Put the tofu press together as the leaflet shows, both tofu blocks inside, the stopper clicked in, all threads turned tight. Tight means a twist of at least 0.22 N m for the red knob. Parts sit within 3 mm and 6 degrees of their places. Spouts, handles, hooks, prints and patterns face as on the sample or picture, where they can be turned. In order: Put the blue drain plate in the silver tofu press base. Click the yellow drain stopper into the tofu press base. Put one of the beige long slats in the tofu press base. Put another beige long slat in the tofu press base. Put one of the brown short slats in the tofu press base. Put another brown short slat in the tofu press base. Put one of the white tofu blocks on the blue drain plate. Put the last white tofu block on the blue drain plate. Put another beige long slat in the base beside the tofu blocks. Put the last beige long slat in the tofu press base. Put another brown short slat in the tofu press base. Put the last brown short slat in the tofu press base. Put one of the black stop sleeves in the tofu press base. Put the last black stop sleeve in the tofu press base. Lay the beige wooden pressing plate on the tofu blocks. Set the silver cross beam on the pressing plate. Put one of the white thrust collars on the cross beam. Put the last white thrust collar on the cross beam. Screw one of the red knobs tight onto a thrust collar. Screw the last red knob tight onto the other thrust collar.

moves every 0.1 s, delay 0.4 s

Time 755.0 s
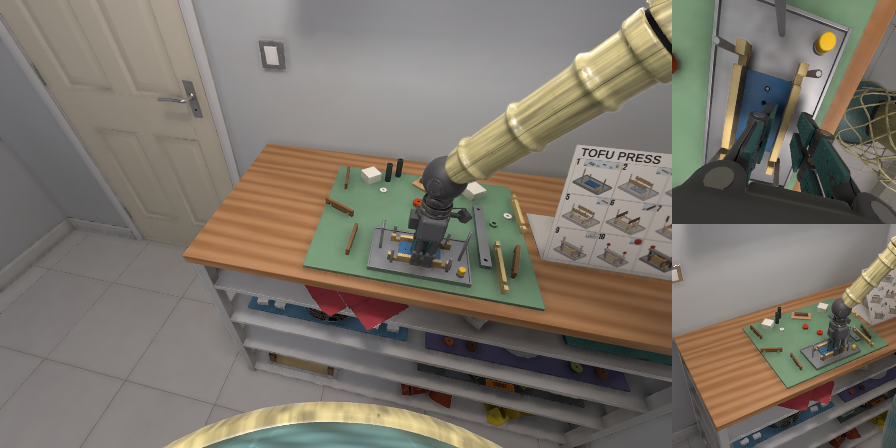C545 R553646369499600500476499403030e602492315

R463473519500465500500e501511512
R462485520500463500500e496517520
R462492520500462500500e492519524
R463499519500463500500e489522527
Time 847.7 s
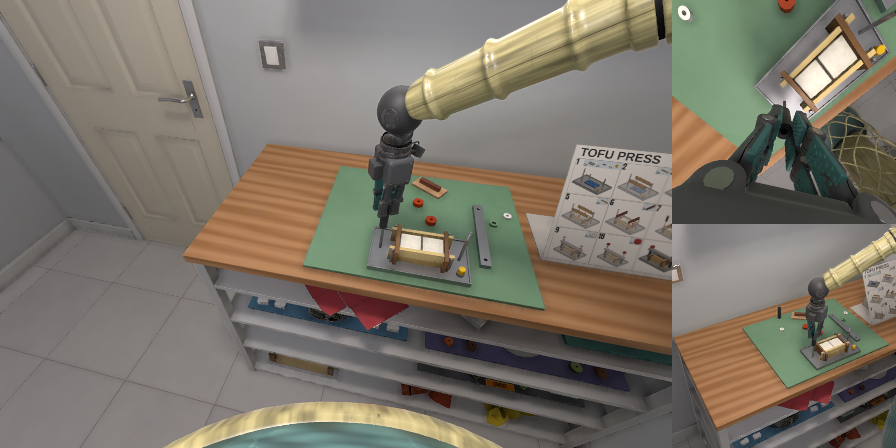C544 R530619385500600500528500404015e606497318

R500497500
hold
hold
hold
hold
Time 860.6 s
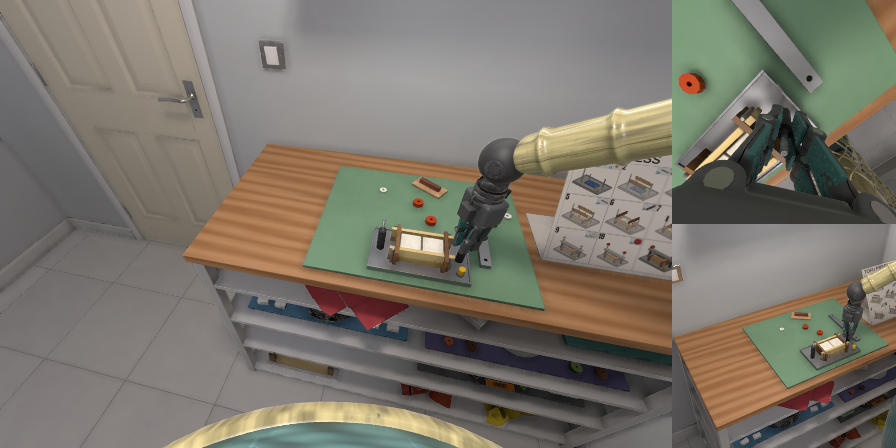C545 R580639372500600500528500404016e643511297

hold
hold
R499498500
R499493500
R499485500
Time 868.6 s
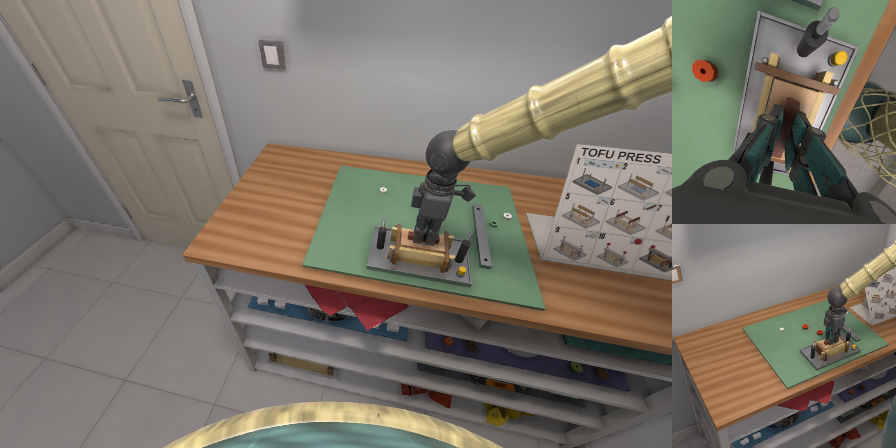C545 R555638378500600499476499403014e616500313

hold
hold
R500498499
R500492499
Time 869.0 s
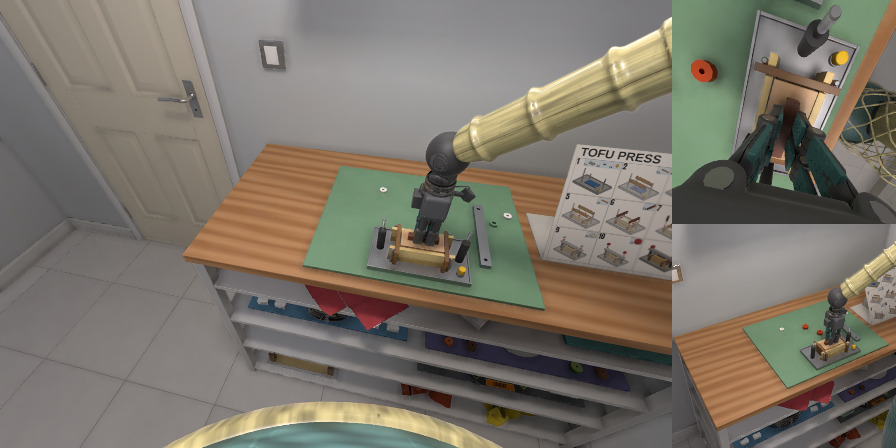C545 R555639378499600499476499403016e616500313

R501484500500499500500
R509474504500495500500
R519468508500489500500e525500479
R532474512500478500500e536511479
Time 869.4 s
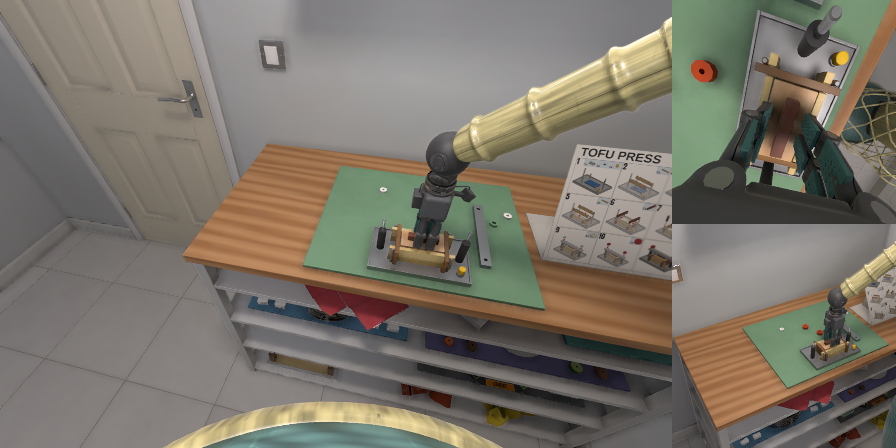C545 R555639378499600499476499403040e617500313

R542485516500468500500e540522483
R544496518500463500500e538528488
R540502517500462499500e533528491
R537505515501461499500
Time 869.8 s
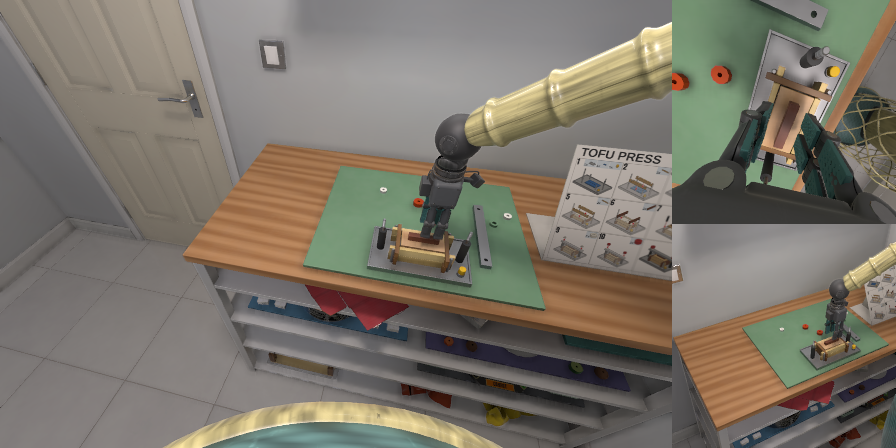C545 R560628379500600500484499401040e623498307

R536507514500461500500
R537510514500462500500
R536516515501462499500e520527497
R533523514501464499500e517529501
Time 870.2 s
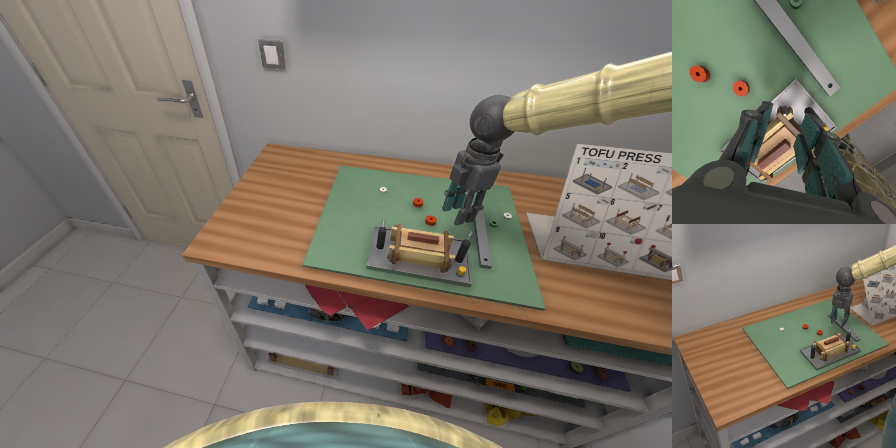C545 R578625386499600500536500407040e638509300

R529529512500468499500e513527503
R520530508500477500500
R510527504501487500500
R503519501501494499500
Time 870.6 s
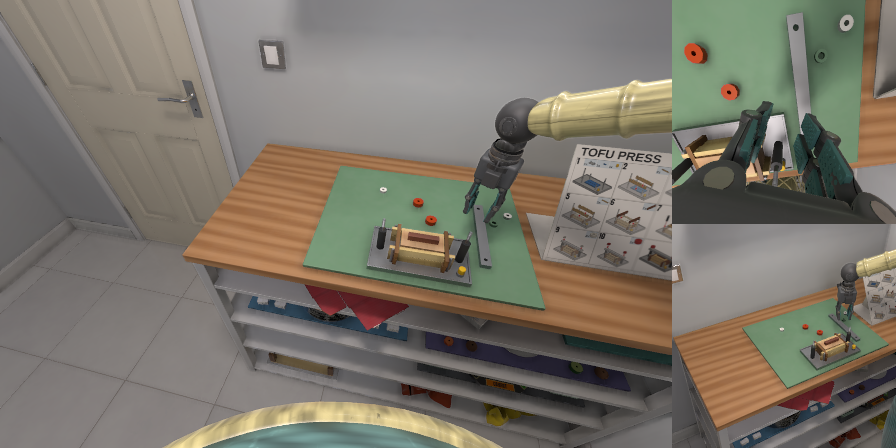C545 R594630392499600500581500442040e648521298

R500512500
hold
R499501500
hold
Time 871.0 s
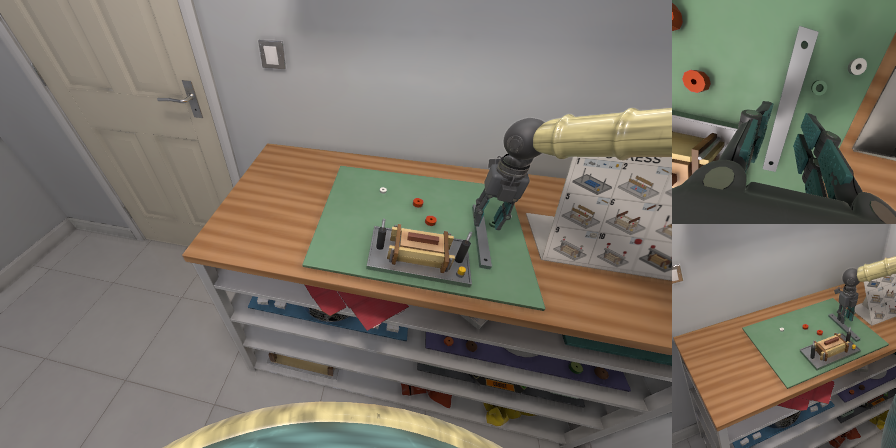C545 R603642396499600500596501473040e652531300

hold
hold
hold
R499505500
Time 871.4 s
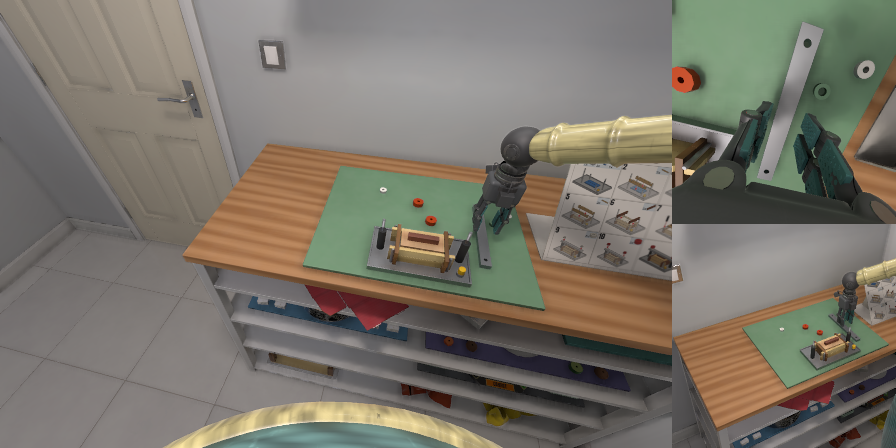C545 R604646396500600500597500475040e652531301

R499511500
R500516500
R500516500
R500512500
R500507500
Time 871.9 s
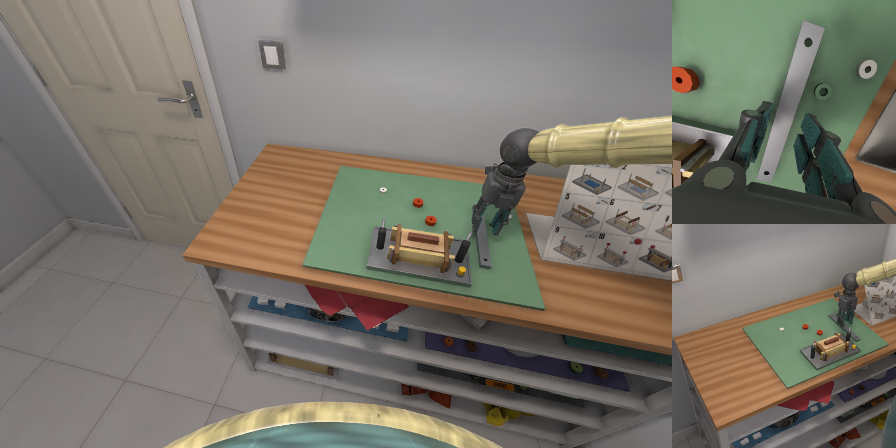C545 R603647396500600500597500475040e651532302

Re502505500
hold
hold
hold
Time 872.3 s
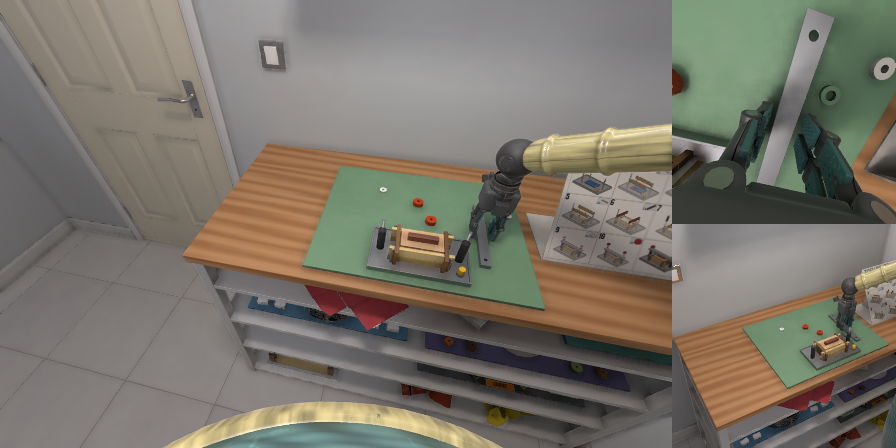C545 R604653396500600500597500475040e651534304

hold
hold
R499500500500500500460
hold
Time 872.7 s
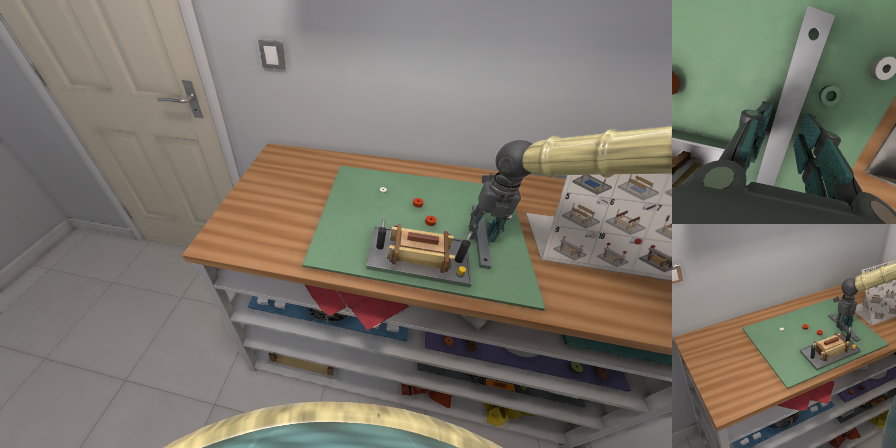C545 R604654396500600500597500475040e651535304

hold
hold
hold
hold
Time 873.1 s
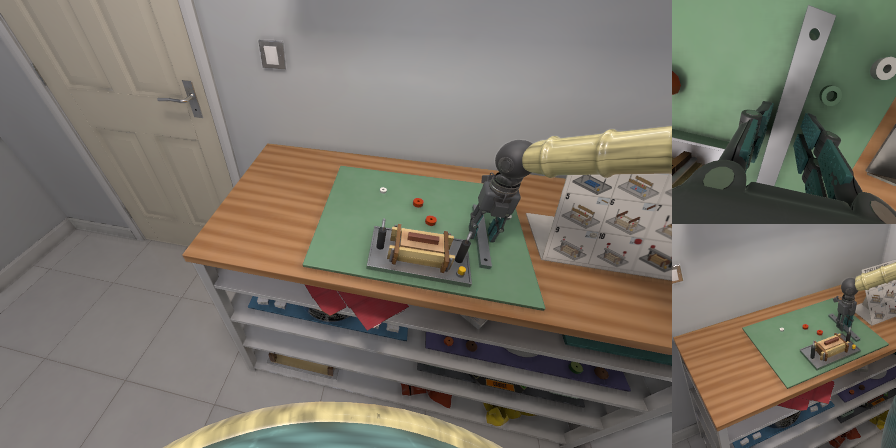C545 R604654396500600500597500475036e651535304

R499498499
R499492499
R499484500
R499473500
R498462499
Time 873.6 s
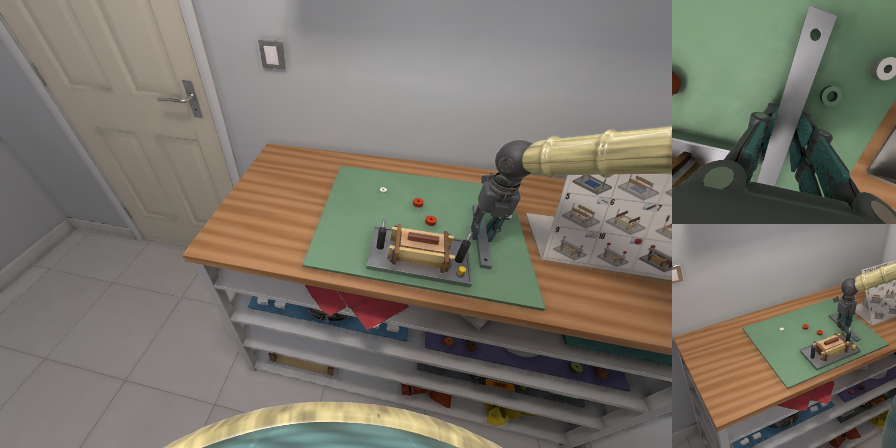C545 R604654396500600500597500475026e651535304

R496450498e503483485
R494445497500501500500e503483484
R490448496500506500500
R485457494500512500500
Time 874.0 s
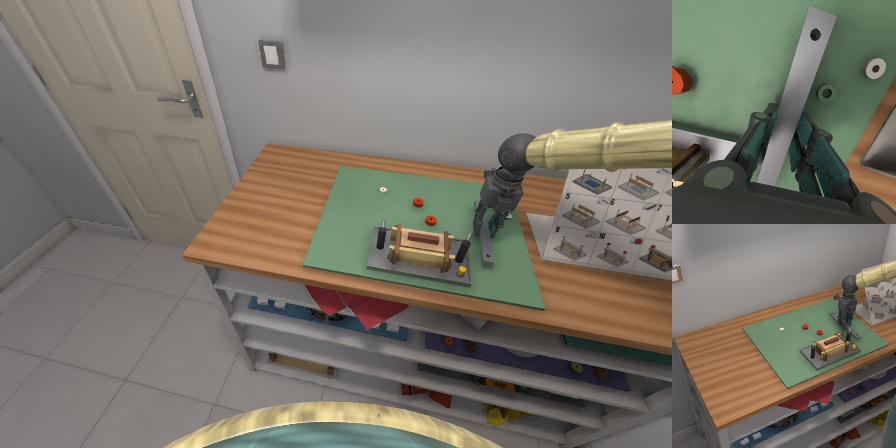C545 R603648396500600500597500475026e651532302

R476473491499519500500
R469488488499526500500
R466497487500532500500e484482506
R465499487500536500500e483482506
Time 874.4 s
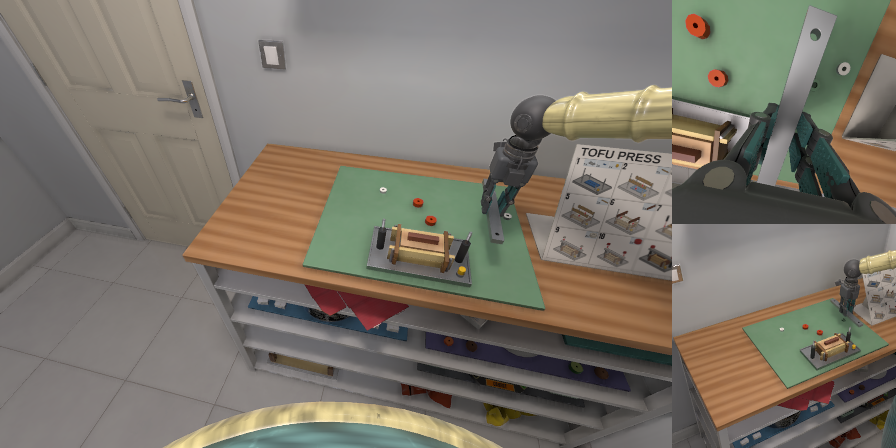C545 R601626395500600501596500471026e652524295

R467500487500537501500
R467500487500537501500
R467500487500537500500
R467500487500536500500e473476508
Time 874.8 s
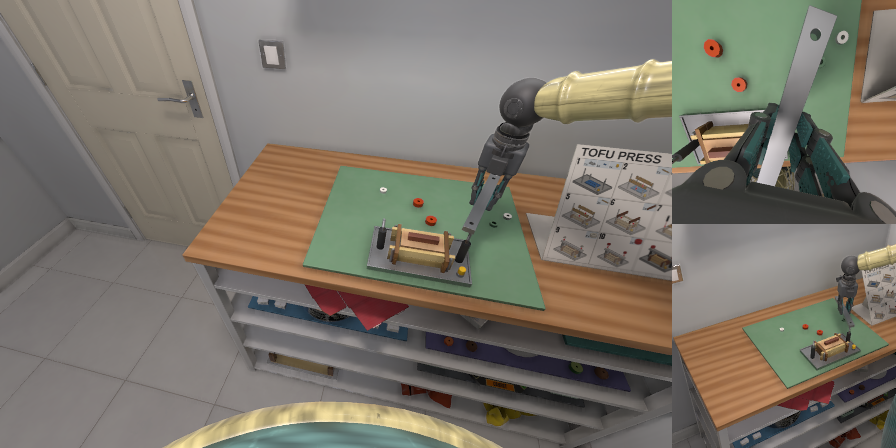C545 R589619391500600500579500438026e646515295

R464500486500536500500e471478509
R464502485500534500500
R469504487500526500500
R474504490500517501500
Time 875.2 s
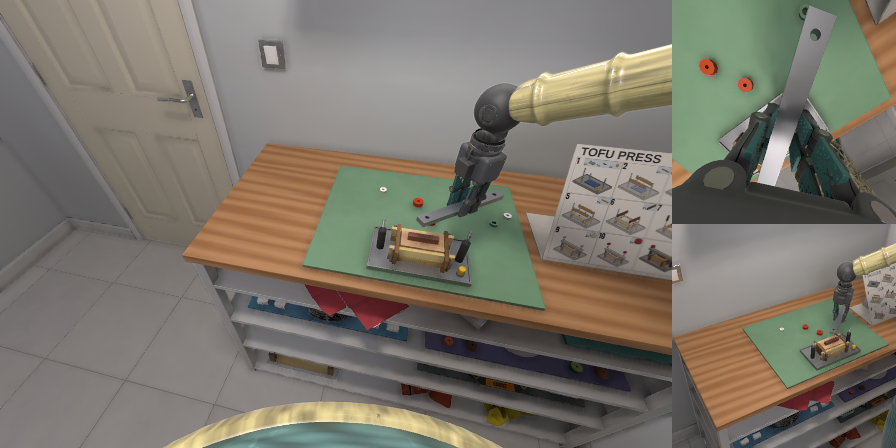C545 R575620385500600500533500406026e636505299

R483505493499510501500
R492505496
R497503498500501500500
hold
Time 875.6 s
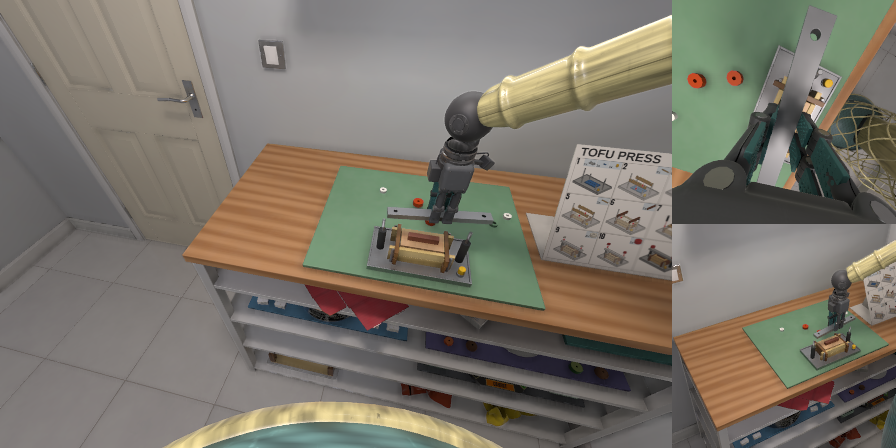C545 R560621380500600500485500401026e623495303

hold
hold
hold
R499504500
